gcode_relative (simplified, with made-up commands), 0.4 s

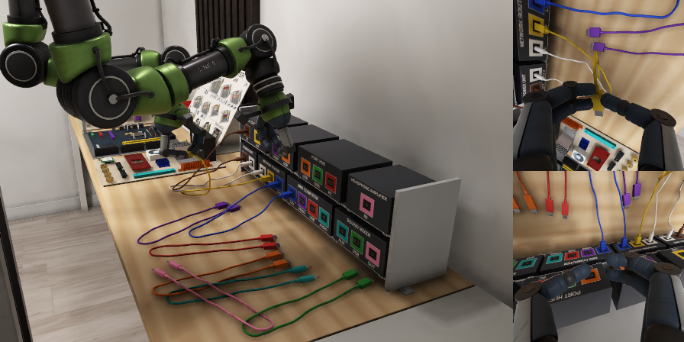R 512 -119 971, 21 24 -95, -5 97 23, 19, tips 0 -18 129, 12 18 131, -12 18 131. L 373 98 914, 34 -2 -94, -92 -22 -33, 7, tips 0 11 126, 12 -12 130, -12 -13 130. Base. Camera 55 -998 1305, 39 85 -36, 91 -42 0

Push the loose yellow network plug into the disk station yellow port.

T1 G91 G1 X0.0 Y0.0 Z0.0 A0.0 B0.0 C0.0 S19.2
T2 G91 G1 X23.9 Y17.7 Z10.2 A9.4 B-4.6 C-27.1 S0.0
